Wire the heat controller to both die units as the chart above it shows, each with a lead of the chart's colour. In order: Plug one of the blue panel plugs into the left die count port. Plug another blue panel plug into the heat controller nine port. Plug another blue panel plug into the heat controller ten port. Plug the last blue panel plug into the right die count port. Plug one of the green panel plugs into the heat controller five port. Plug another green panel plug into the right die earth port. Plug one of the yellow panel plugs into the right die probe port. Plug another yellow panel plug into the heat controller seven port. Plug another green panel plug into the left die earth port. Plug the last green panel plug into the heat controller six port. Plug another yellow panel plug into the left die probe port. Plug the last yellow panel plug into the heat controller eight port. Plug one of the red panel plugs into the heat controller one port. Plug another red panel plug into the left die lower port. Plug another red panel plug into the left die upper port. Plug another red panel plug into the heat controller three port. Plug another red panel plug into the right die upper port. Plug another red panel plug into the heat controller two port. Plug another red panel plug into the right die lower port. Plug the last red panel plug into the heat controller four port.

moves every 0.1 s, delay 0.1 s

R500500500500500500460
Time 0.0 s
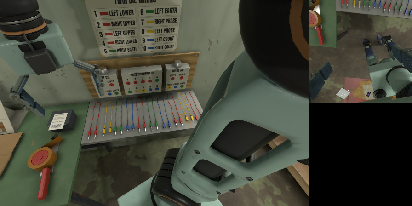C548 R448573314501600500586499551138e524504271

R501503502500498500460
R502506505500494501460
R503514510500487501460
R505522515500479500460
R506530520500472500460
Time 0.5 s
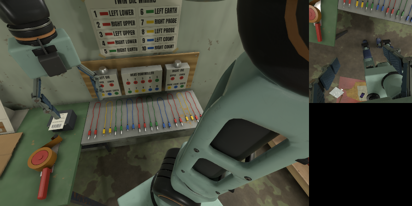C548 R449578317500600500578500563099e524504272

R507534524501468501460
R509537526502465502460
R510537526503465504460
R510537526503465505500
R510537526502464506500
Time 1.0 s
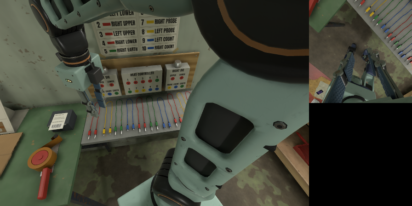C548 R453598330496600500526501597027e521504274

R509538526501465507500
R510539527501465508500
R510538526500465508500
R509537526499466507500
R508540527498465507500
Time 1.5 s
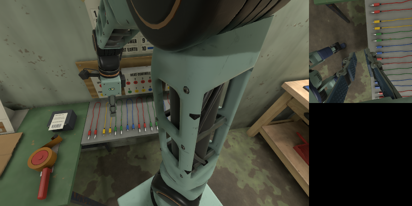C548 R458618344484598492461501592023e510504282

R508541528497465506500
R508540526497465505500
R508542526497464504500
R506542525498466502500
R506543524500466501500e477533543
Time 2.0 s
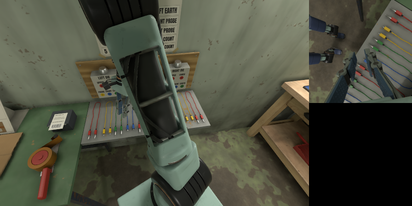C548 R463641358487596474413501549023e489515308

R505543523501466501500e485532538
R505543521501467501500e497530539
R504540518502473501500e506526535
R503536513502479500500e508522528
R501528507502486500500e507517520
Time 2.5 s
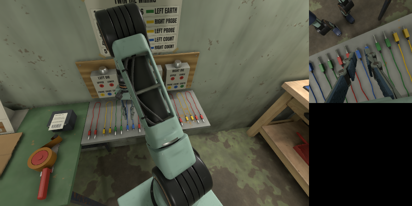C548 R465664369502595469400500492023e483533331

R500519503e505510512
R500510501e503504506
hold
hold
R500500500500500500500
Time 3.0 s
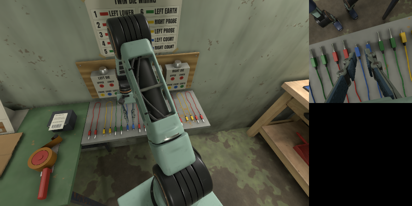C548 R466672371505596471401500483023e486539338

hold
hold
R503503500500499500500
R505507500e507503505
R507514501500499501500e511507510
